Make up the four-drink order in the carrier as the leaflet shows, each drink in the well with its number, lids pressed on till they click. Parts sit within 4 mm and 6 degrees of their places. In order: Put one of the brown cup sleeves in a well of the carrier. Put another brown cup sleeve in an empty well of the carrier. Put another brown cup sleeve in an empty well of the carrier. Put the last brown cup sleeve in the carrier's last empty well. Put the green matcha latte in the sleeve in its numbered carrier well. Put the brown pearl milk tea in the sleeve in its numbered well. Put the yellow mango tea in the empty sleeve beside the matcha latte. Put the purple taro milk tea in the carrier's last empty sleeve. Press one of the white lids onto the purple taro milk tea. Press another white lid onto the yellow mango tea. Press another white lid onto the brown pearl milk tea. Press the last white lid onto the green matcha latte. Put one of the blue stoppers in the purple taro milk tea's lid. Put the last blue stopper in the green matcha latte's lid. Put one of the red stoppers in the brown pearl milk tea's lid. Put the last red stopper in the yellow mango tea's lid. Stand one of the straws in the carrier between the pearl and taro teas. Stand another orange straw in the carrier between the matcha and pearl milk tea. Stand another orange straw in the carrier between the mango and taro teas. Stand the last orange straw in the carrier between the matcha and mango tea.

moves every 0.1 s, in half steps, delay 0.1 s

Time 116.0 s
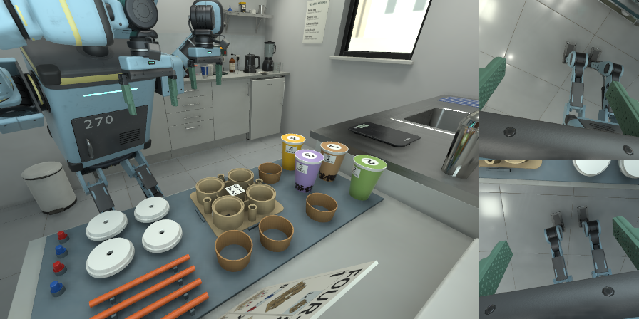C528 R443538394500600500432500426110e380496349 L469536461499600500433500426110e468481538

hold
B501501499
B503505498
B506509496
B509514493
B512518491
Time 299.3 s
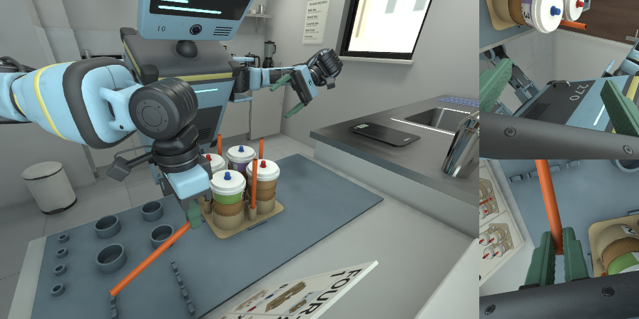C528 R479570325511599505447502585011e399518344 L532544428423553465447416490097e579532522

R490438567523500470500
R490442571523498470500e432500508
R491448573521498468500
R493452573521500468500
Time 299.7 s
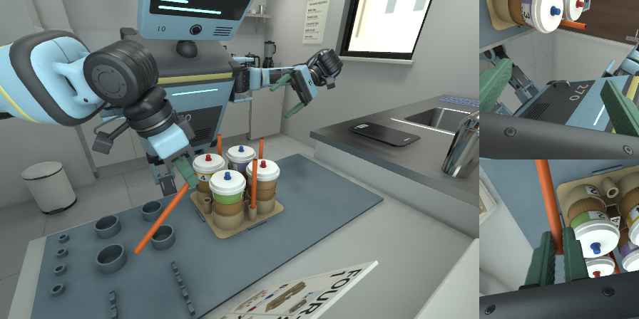C528 R477557339533592520447501585011e384518345 L532544428423553465447416490097e579532522

R493458573521500468500
R494466571521500468500
R498474566521500468500
R499482560523498468500
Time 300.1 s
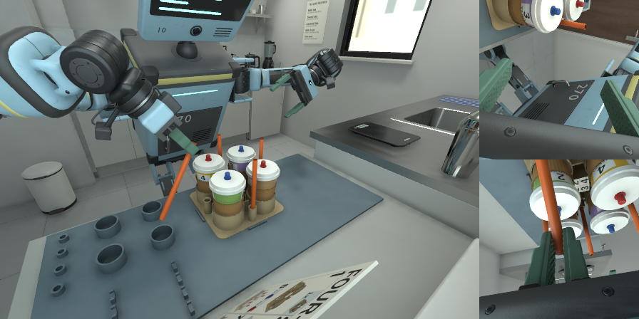C528 R475548355553578532447502585011e371522347 L532543428423553465447416490097e579532521

R503488550521498468500
R506494540521500468500
R509498527521500468500
R508502519519500468500e471530513
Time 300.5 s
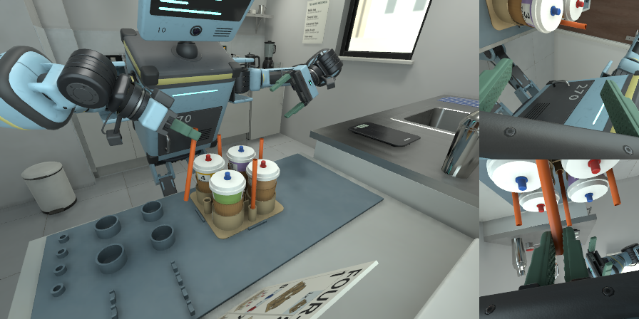C528 R475545365568561541447501585011e362529350 L532544428423553465447416490097e579532521

R511512513514500479500
R513522511509500487500
R511520507
hold
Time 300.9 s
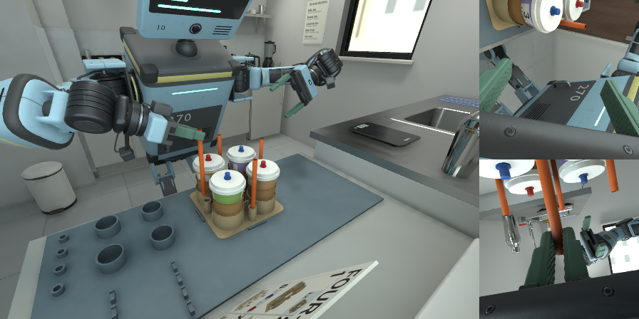C528 R478548369578541548447501585011e359534351 L532544428423553465447416490097e579531522

hold
hold
R500508500
R502518502
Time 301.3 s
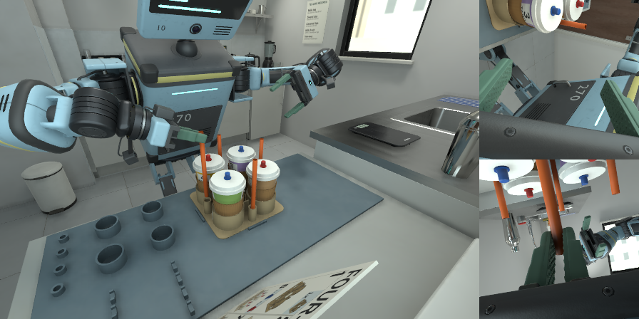C528 R478548369578540548447501585011e359535351 L532544428423553465447416490097e579531522

R502524502
R500526500
R498532500
R500540500
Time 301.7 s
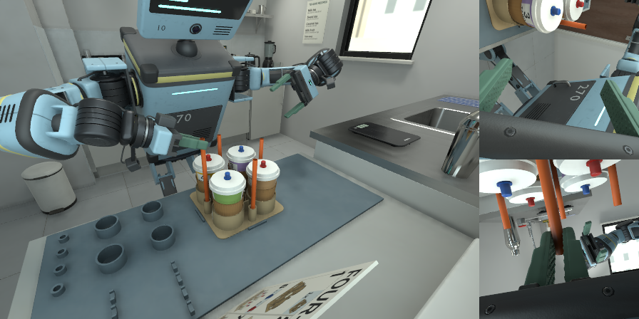C528 R479554369578540548447501585011e359537351 L532544428423553465447416490097e579531522

R500540500
R500534500
R500526500
R500518500
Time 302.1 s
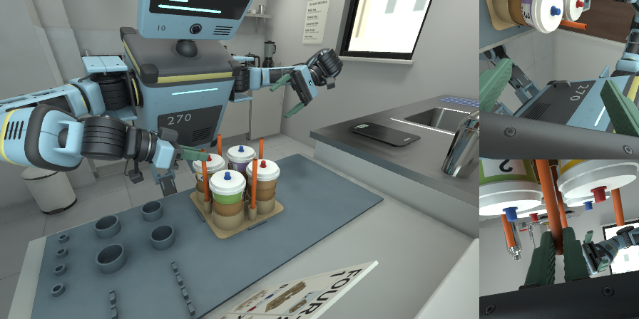C528 R479562369578540548447501585011e359540351 L532544428423553465447416490097e579531522

R500510500
hold
R500502500500500502500
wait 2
R498502500500500500515
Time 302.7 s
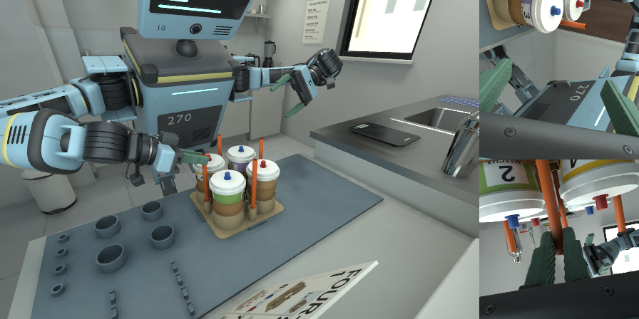C528 R479563369578540548447501585011e359541351 L532544428423553465447416490097e579531522

hold
R500500500
hold
hold
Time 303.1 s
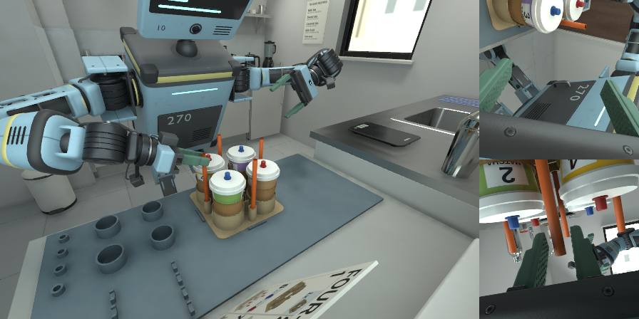C528 R479563369578540548447501585026e359541351 L532544428423553465447416490097e579531522

R500500500
hold
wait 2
R483492490
R468482479
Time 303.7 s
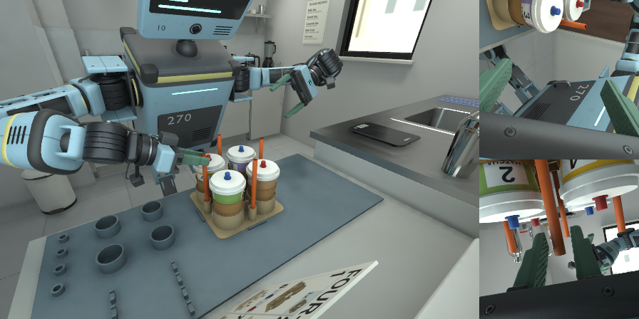C528 R479563369578540548447501585026e359541351 L532544428423553465447416490097e579531522

R457470472
R453462470500500500540
R447454467500500500540
R444446463500500500536
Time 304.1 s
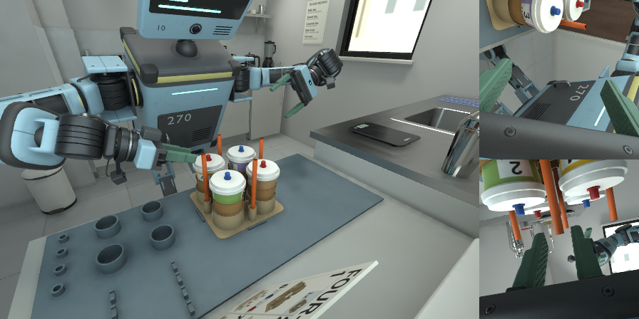C528 R470558364578540548447501585034e352539355 L532544428423553465447416490097e579531522

R453452468
R466466477
R481482490
hold
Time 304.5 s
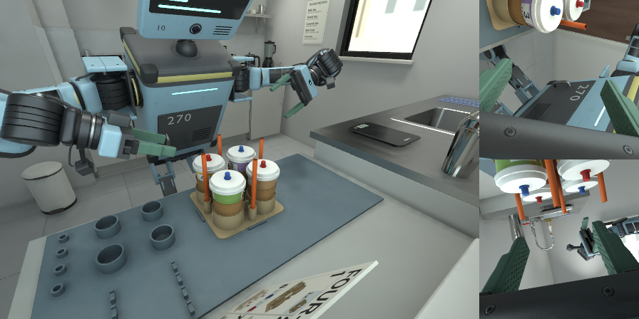C528 R460548358578540548447501585070e346536359 L532544428423553465447416490097e579531522

hold
R502500500
hold
hold
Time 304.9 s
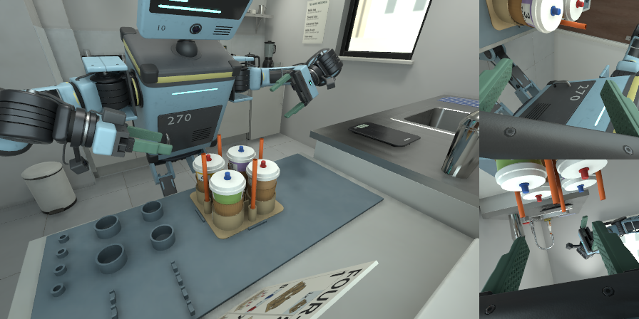C528 R459547357578540548447501585070e345535359 L532544428423553465447416490097e579531522

hold
hold
hold
hold
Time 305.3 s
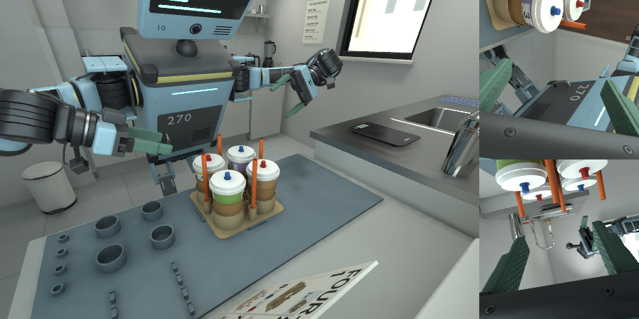C528 R459547357578540548447501585070e345535359 L532544428423553465447416490097e579531522

done
